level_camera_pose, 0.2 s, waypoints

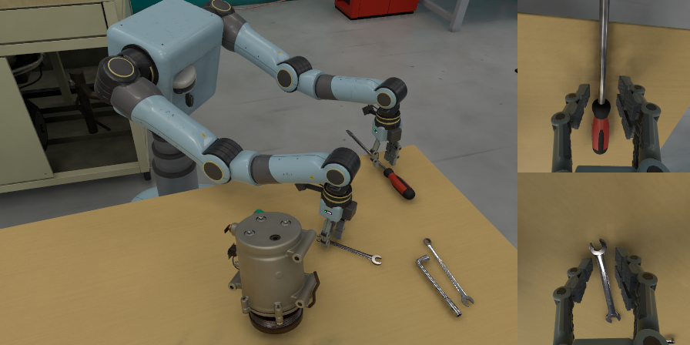R 184 812 690, 1 100 0, 57 0 82, 30. L 377 796 972, 11 99 -2, 93 -10 35, 36. Camera 824, 1 65 76, 100 -1 0
R546703423501600500557500582030 L594699493511599498593490535036

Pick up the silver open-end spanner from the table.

R548701421500600500553500585030 L594702493511599498593490535030
